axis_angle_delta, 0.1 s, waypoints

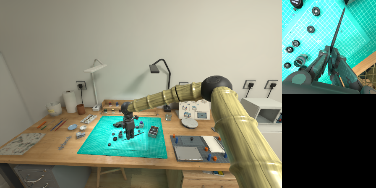R 768 -38 61, 1 -4 -100, -96 -29 1, 7. Base. Camera 142 -16 645, 91 -15 -38, -16 -99 0

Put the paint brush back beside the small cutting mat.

position: -2.5 -1.6 -1.2; rotation: 0.05 0.01 -1.00 26.7; gripper: 0.0
base: 0.0 0.0 0.0
